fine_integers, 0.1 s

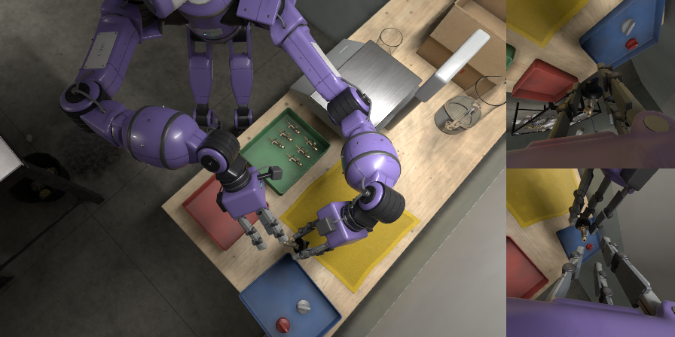R 733 188 272, 58 45 -68, 76 1 65, 27. L 752 281 199, 29 -51 -81, 94 30 15, 37. Camera 797 141 1029, -28 1 -96, -1 100 1
73254,18763,27217,17494,21000,11565,2686,75247,28059,19861,15475,20207,-3180,3739

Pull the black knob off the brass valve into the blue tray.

73681,19222,27412,17498,20896,11587,2686,75559,27854,20698,13843,20970,-3712,2774
